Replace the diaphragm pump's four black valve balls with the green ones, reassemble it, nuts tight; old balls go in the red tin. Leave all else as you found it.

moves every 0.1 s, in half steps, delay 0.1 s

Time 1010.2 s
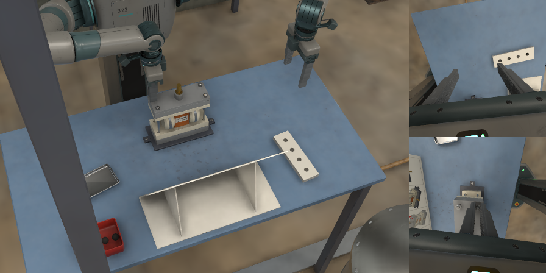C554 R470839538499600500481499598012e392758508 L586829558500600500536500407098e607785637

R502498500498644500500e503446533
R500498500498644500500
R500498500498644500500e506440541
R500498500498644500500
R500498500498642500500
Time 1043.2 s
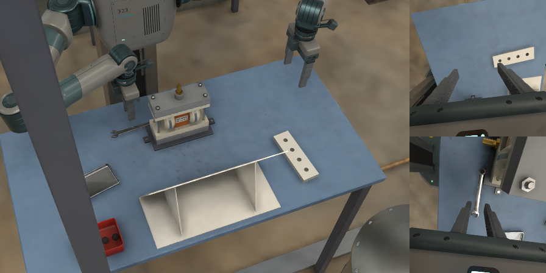C554 R449864540500600500540500409032e377809497 L586829558500600500536500407098e607785637

R500562500
R498576500e493552503
R496582501
R496576501
R498562502
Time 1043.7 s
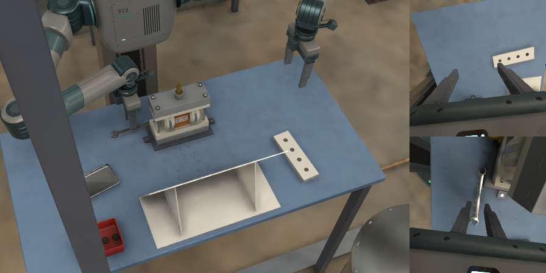C554 R449878539500600500540500409032e377817497 L586829558500600500536500407098e607785637

R498546502
R498528502
hold
hold
hold
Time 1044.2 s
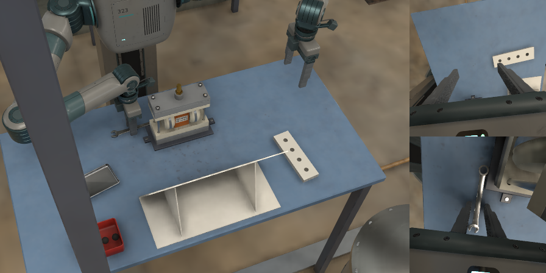C554 R449886539500600500540500409032e376824498 L586829558500600500536500407098e607785637

R498498500500500500468
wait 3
R498498502
hold
hold
R493474503
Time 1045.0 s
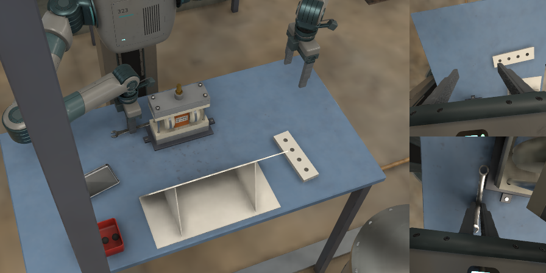C554 R449886539500600500540500409013e376824498 L586829558500600500536500407098e607785637

R487448504
R479416507
R475394508
R479374507
R485360506e496394501
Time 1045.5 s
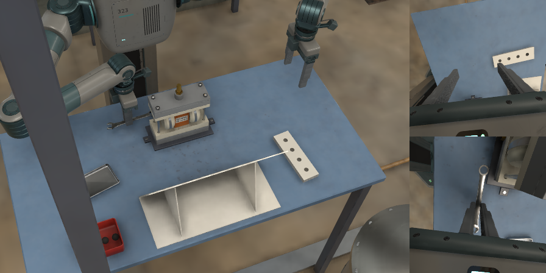C554 R446870540501600500540500408013e374813497 L586829558500600500536500407098e607785637

R492354503e499392504
R495350503e503390508
R497350504e504394513
R502350502500502500500e506398515
R514356498500514500500e518402517
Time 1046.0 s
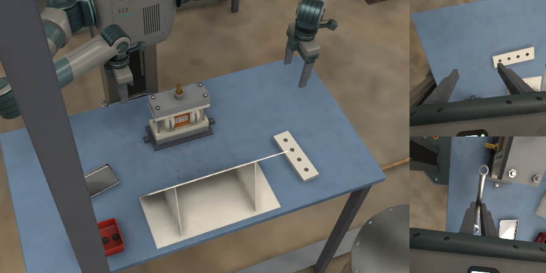C554 R445843540500600500540500409013e374795498 L586829558500600500536500407098e607785637

R535366495500530500500e536406517
R570396488500544500500e565422511
R604430482500552500500e594436509
R628464478500556500500e612456506
R641486474498558500500e618466507
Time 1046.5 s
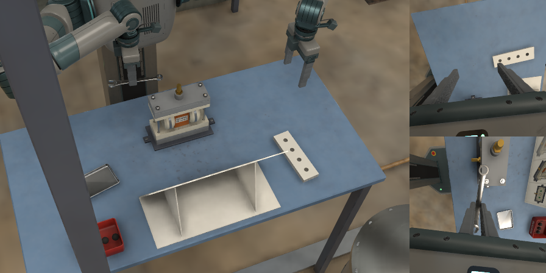C554 R457821538499600500517501401013e382776501 L586829558500600500536500407098e607785637

R643496474498558498500e620474511
R643500474498558498500
R643500474496558497500
R643500472496560497500
R643500472496560497500
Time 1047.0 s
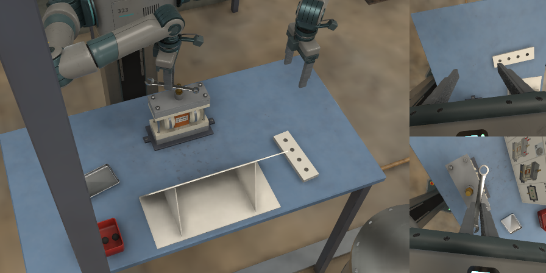C554 R487820533499600501476500403013e407770504 L586829558500600500536500407098e607785637

R643500472498558498500e620488537
R643500472498558498500e623488546
R641506474496556497500
R622530477496552497500
R598556482496546497500
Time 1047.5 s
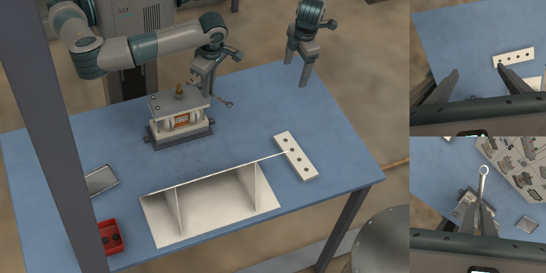C554 R516820527498600501440500420013e432767512 L586829558500600500536500407098e607785637

R559580486
R527590492499516496500
R507582497
R498564500
R496536501
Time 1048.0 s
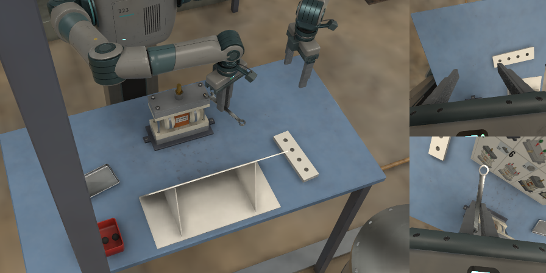C554 R527835525500600500427500432013e443775514 L586829558500600500536500407098e607785637

R498516502500500500500
R498504502
hold
hold
hold
R492496503
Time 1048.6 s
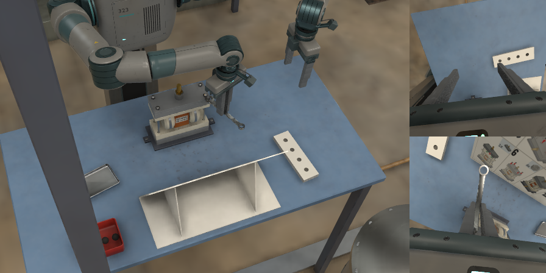C554 R527839525500600500427500432013e442778513 L586829558500600500536500407098e607785637

R487496506
R483496508
R482498510
R486498510
R490498511
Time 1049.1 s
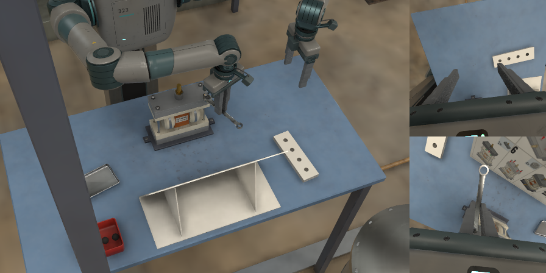C554 R525839526500600500427500432013e441777512 L586829558500600500536500407098e607785637

hold
hold
R495498503500500500500
hold
hold
hold
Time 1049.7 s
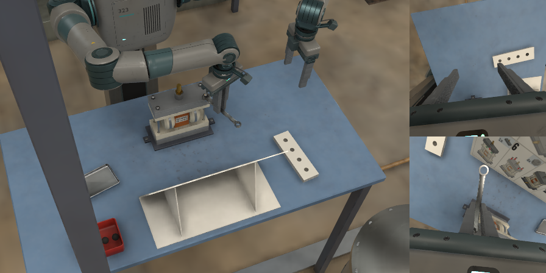C554 R524839527500600500427500432013e440777512 L586829558500600500536500407098e607785637

R493498507
R490498511
R490496513
R491496507500502500500
R488496498500516500500
R481498491500532500500
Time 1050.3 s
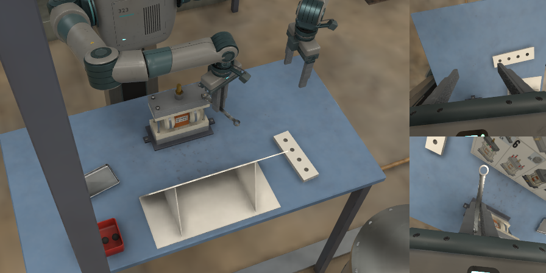C554 R523839529500600500426500433013e440777512 L586829558500600500536500407098e607785637

R475498488500544500500e482488495
R471498488500550502500
R467498487500552502500
R467498489500554502500
R465498491500554502500
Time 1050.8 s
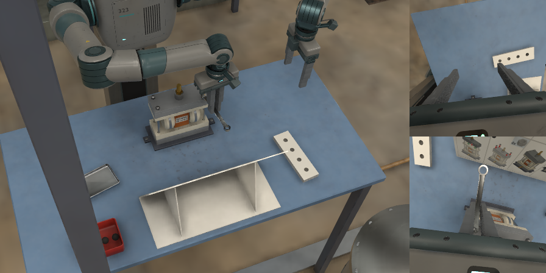C554 R519839526500600500408500460013e435774510 L586829558500600500536500407098e607785637

R465498493500554502500
R462498495500554502500
R462498499500556502500
R462498501500556502500
R461498503500556502500
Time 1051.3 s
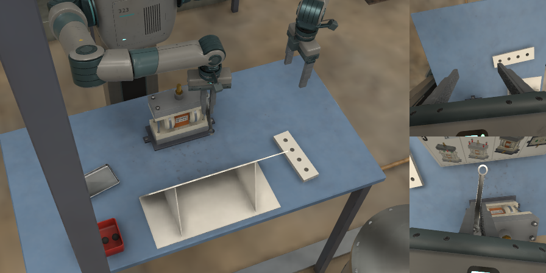C554 R514839525500600500400500491013e430772509 L586829558500600500536500407098e607785637

R463498505500556502500e476478501
R463498507500556502500e478480501
R462498511500556502500e478480501
R462498513500556502500e480482501
R462498515500556502500e481480503
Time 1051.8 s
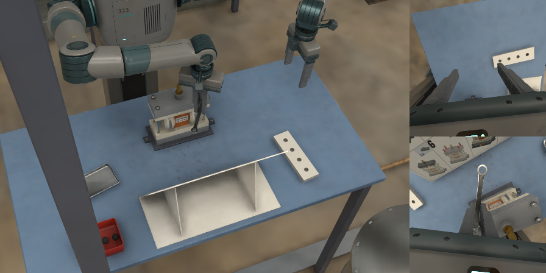C554 R508839526501600500405501530013e423768508 L586829558500600500536500407098e607785637

R463498517502558502500
R465498519502558502500 L495496503
R467498521501556504500
R473498518501542504500
hold
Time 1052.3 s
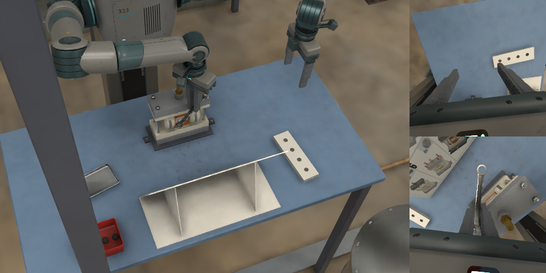C554 R503839528501600499419502558013e419764509 L586829558500600500536500407098e607785637

hold
hold
hold
R494498501502494502500
R498498498502482502500
R491498491502482502500
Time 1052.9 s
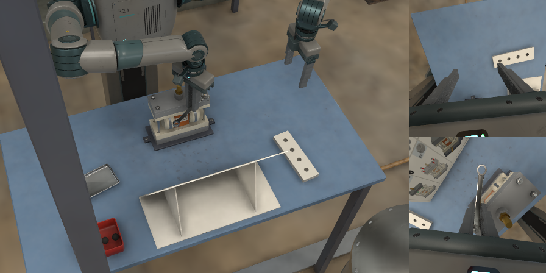C554 R503839529501600499421501562013e419763509 L586829558500600500536500407098e607785637

R484498484
R475498478
R475498476500492500500
R500498472500472500500
R529498470500448500500e529522498
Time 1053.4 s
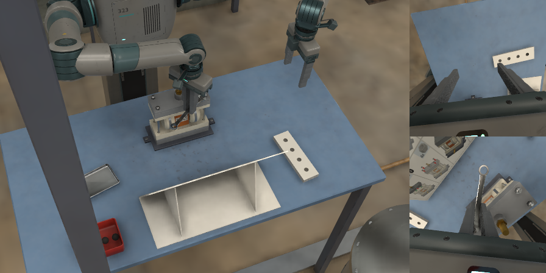C554 R500839525500600500417500555013e417766508 L586829558500600500536500407098e607785637

R551498471500428502500
R560498476498420500500
R561498484498418500500
R560496492498418498500
R558498502500418500500
